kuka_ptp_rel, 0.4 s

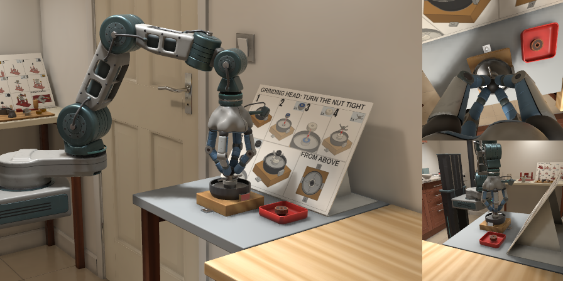R joints 28 23 19 91 0 70 95, 465 -386 103, 0 0 -100, -82 -57 0, 20, tips 0 -19 157, 20 0 157, 0 20 156, -19 0 157. Torso joints 513. Base. Camera -410 -1645 523, 53 82 -22, 84 -54 0

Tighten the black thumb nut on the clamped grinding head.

PTP_REL {A1 -5.45, A2 7.56, A3 1.69, A4 -2.40, A5 -0.39, A6 0.76, A7 44.47}
GRIP(5.0)
